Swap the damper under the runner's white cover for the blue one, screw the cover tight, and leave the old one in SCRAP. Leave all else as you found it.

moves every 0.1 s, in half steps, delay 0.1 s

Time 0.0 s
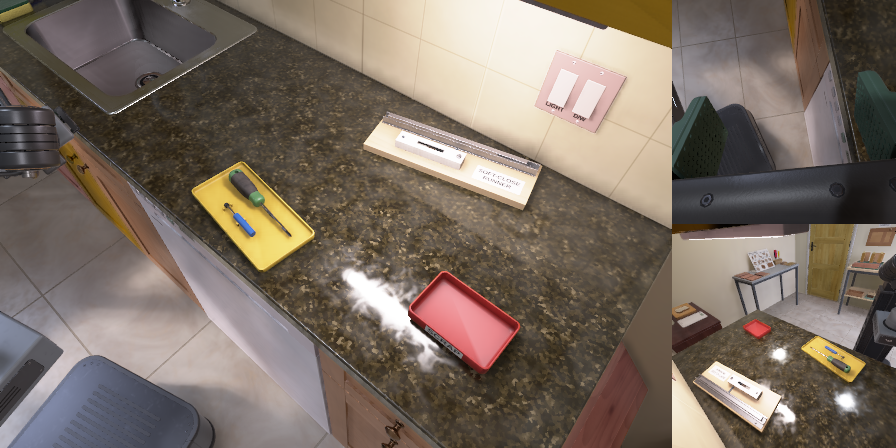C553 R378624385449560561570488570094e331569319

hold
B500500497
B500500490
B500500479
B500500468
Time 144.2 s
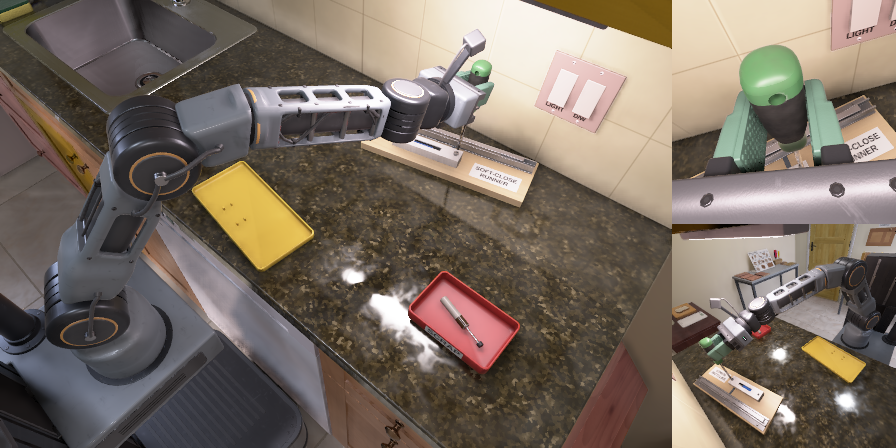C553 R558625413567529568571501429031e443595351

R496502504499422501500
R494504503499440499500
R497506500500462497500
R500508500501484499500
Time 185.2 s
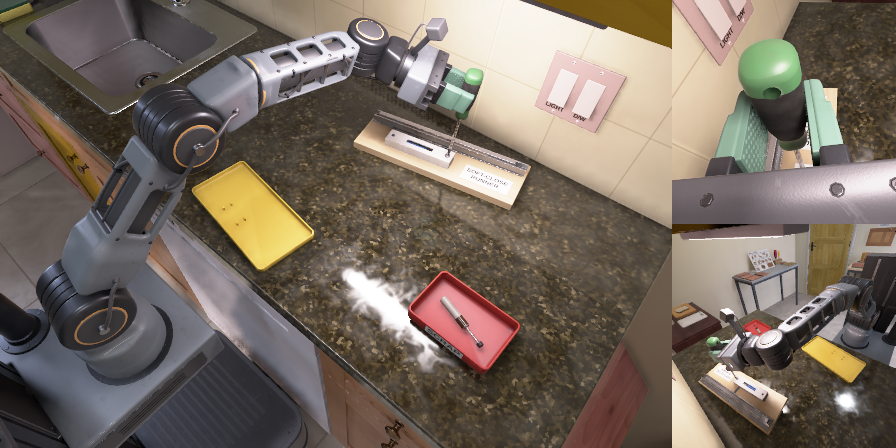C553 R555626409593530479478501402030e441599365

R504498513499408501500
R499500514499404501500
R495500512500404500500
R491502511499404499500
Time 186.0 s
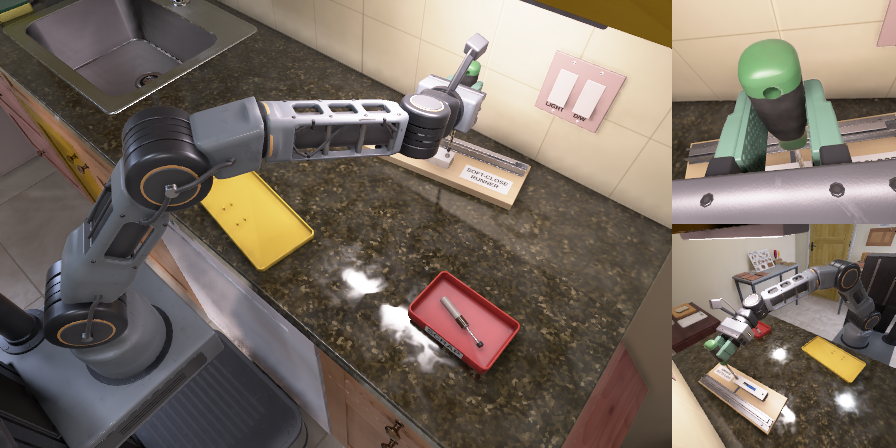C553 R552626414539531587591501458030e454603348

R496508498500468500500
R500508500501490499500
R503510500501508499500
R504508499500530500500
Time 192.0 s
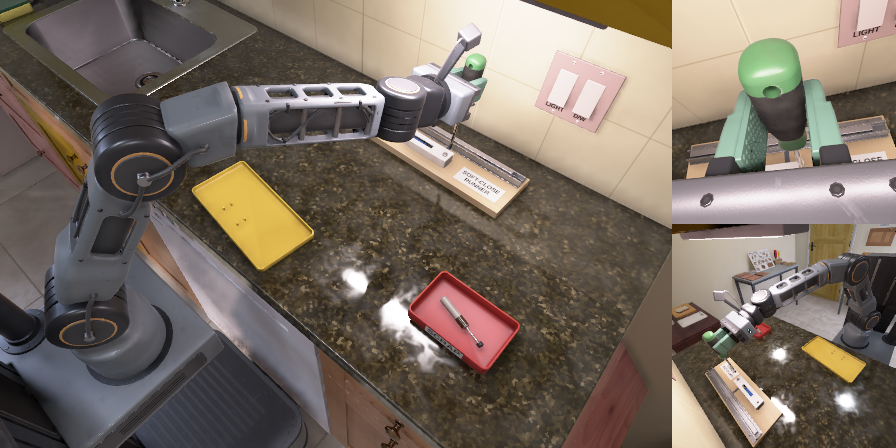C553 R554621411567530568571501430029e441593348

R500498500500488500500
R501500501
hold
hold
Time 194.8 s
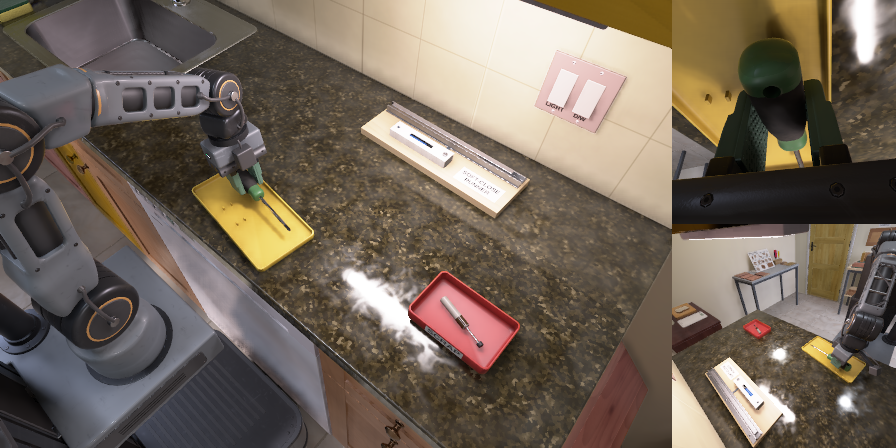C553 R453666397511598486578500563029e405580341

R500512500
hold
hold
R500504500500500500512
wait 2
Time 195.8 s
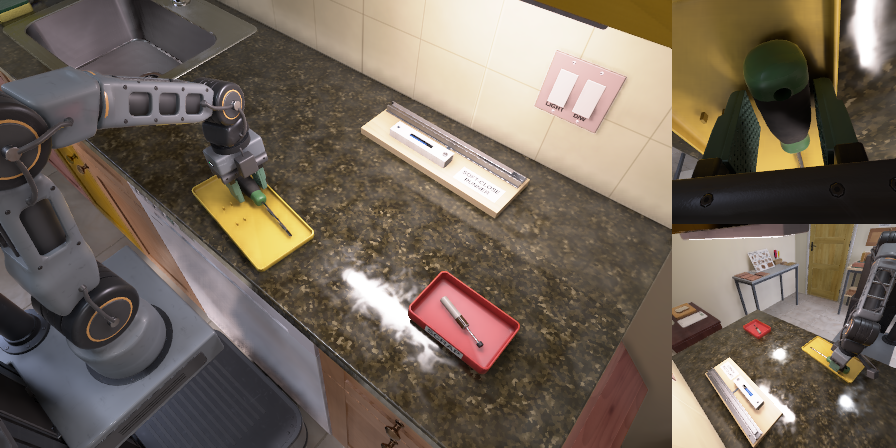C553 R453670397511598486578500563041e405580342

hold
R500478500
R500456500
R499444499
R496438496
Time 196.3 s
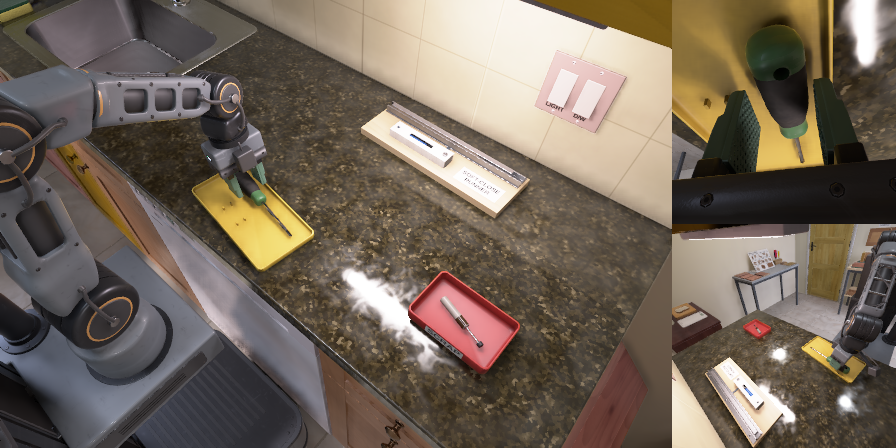C553 R453663397511598486578500563041e403579339

R484434482
R473436470
R473448470
R481464479
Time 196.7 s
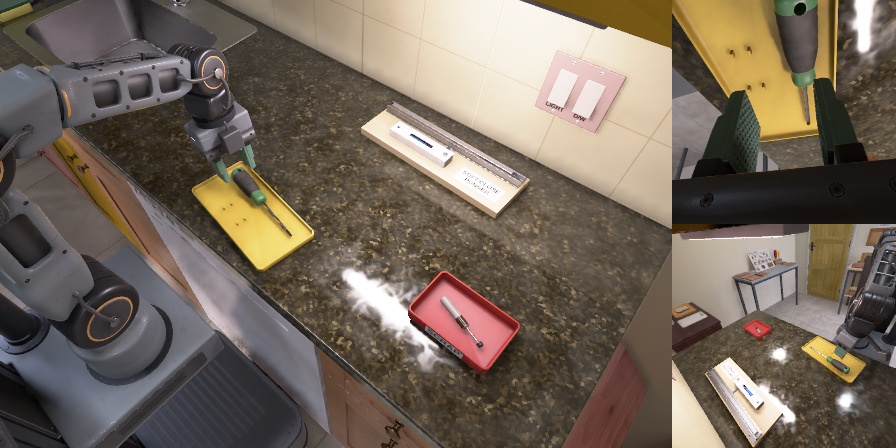C553 R450651393511599487578500563041e398579332

R491482490
hold
hold
hold
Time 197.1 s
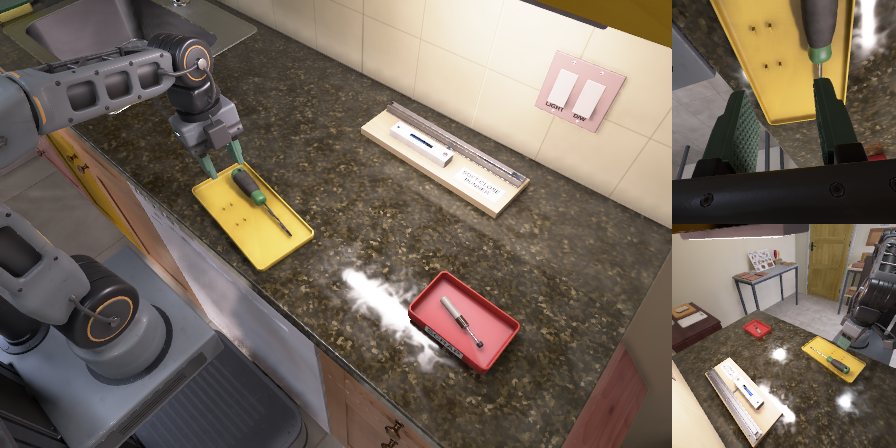C553 R447646390511598487578500563041e396579328

hold
hold
hold
hold
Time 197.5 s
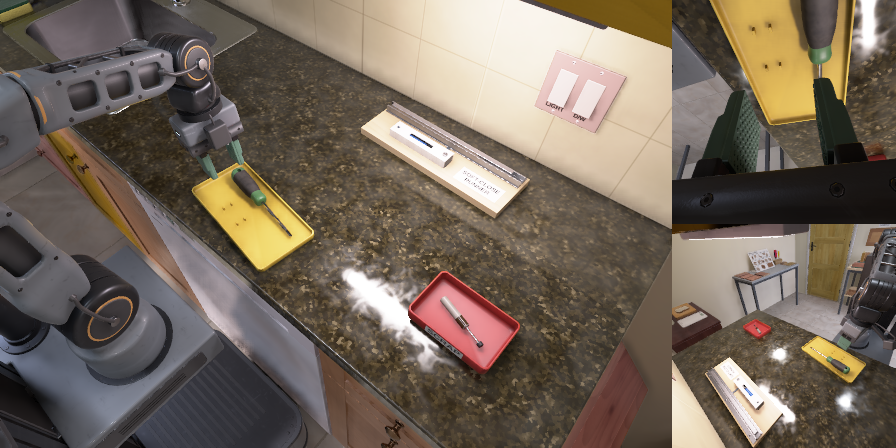C553 R447646390511598486578500563041e396579328

hold
hold
hold
hold
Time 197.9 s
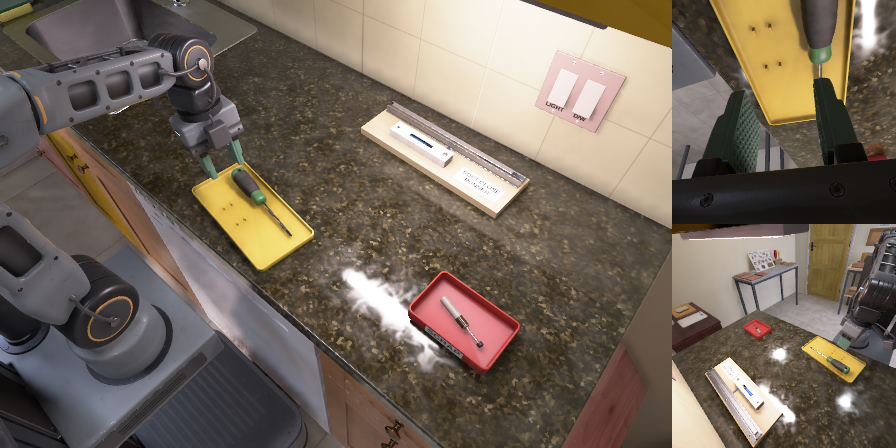C553 R447646390511598486578500563041e396579328

done
